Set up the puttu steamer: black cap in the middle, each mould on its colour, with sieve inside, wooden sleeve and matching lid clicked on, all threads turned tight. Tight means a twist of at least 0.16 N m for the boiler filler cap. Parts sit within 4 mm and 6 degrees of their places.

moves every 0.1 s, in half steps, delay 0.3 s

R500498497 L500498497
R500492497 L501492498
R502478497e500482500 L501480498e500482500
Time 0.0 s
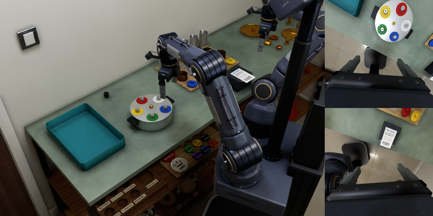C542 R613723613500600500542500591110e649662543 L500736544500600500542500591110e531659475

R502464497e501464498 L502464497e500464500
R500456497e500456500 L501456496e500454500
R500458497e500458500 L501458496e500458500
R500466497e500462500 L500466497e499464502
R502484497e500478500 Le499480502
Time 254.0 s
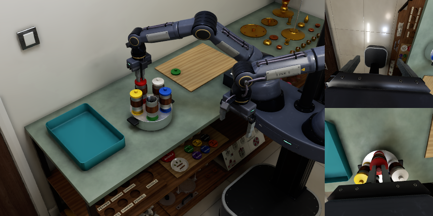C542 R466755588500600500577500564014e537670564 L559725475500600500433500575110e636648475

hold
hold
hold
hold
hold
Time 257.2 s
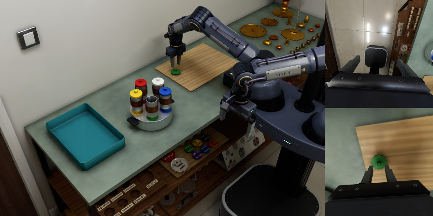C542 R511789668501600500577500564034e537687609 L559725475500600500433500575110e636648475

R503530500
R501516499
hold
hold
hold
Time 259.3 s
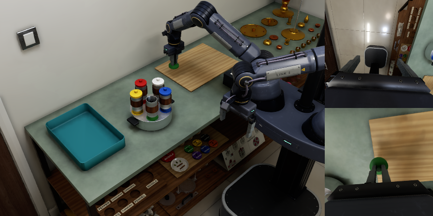C542 R507777655500600500576500565014e539676600 L559725475500600500433500575110e636648475

R477442408
R476444406499498499500
R476444406499496501500
R476444406
R477444408500498500500
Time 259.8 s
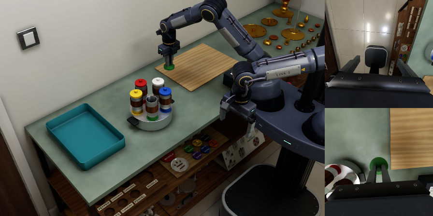C542 R500762630500600500575500566014e546661585 L559725475500600500433500575110e636648475

R478450405
R476456401499498499500
R474470398e505494461
R471480395500496500500e499500456
R473488393e497502457
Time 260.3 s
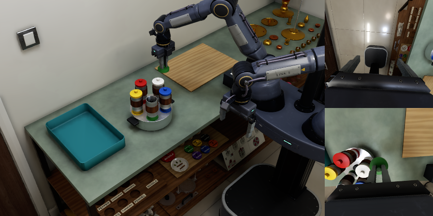C542 R493748604500600500574500568014e556653575 L559725475500600500433500575110e636648475

R475488394499498501500e494506457
R474488392499498501500
R474488395
R479490409500498500500
R484492431
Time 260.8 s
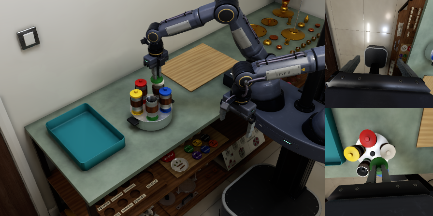C542 R485744575500600500572500569014e556652564 L559725475500600500433500575110e635648475

R491496460
R499498487
hold
hold
R501522501
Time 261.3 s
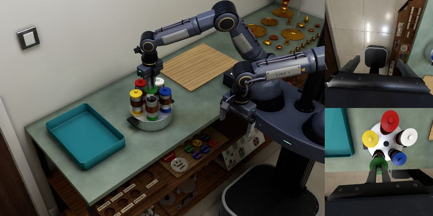C542 R480742556500600500571500570014e554656555 L559725475500600500433500575110e636648475

R501548501
R503552503
R504542502
R504530499
R504522499
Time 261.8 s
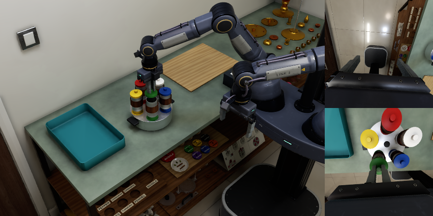C542 R480749557500600500571500570014e552657554 L559725475500600500433500575110e636648475

R503518500
R503518500
R503520500
R503526500
R503526503
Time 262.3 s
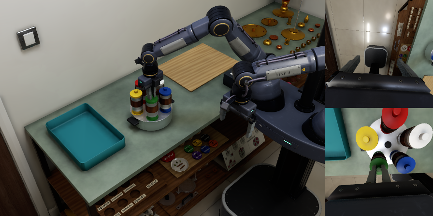C542 R480757557500600500571500570014e549660553 L559725475500600500433500575110e636648475

R503526503
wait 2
R503514503
R503504503
R503492503
R504484502
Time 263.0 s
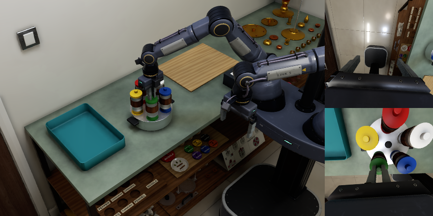C542 R480757557499600500571501570014e548660553 L560725474500600500433500575110e635648475

R504482502
hold
hold
hold
R503504500
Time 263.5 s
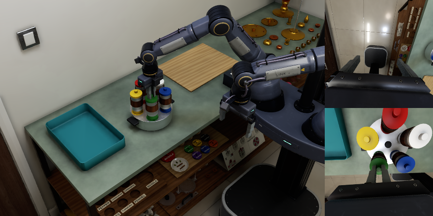C542 R480755557500600500571500570014e550659553 L559725475500600500433500575110e636648475

R504512502500500500514
hold
R503500500
hold
hold
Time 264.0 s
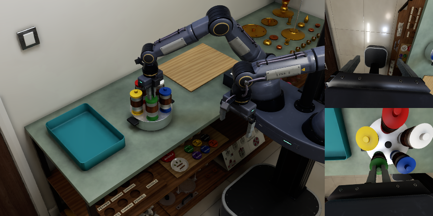C542 R480757557500600499571501570014e549660553 L559725475500600500433500575110e636648475

hold
hold
R503470500
R507438502500498500513
R521416511
R540414524501500501540
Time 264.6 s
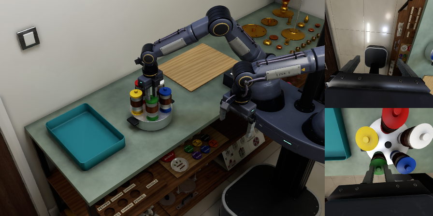C542 R480757557500600500571500570028e549660553 L559725475500600500433500575110e636648475

R557426538500502500534
R571438547500500500540
R579446550501500499532e576458561
R576450547501500499532
R563460538
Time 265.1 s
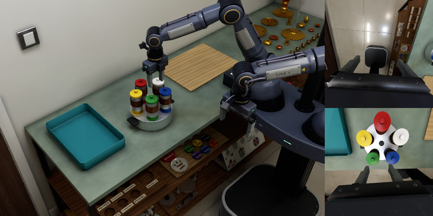C542 R487738562499600500571501570064e561650561 L559725475500600500433500575110e636648475

R548472530
R526486514
R510494505
hold
hold
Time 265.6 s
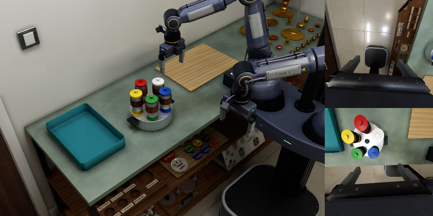C542 R505726573500600500571500571110e579642581 L559725475500600500433500575110e635648475

hold
hold
hold
hold
hold
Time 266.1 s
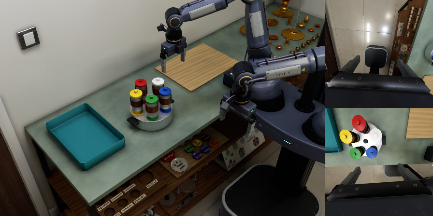C542 R506725574500600500571500571110e580642583 L559725475500600500433500575110e635648475

hold
hold
hold
hold
hold
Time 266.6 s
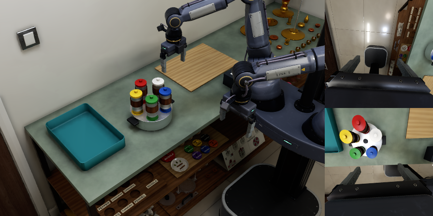C542 R506725574500600500571500571110e580642582 L559725475500600500433500575110e635648475

done
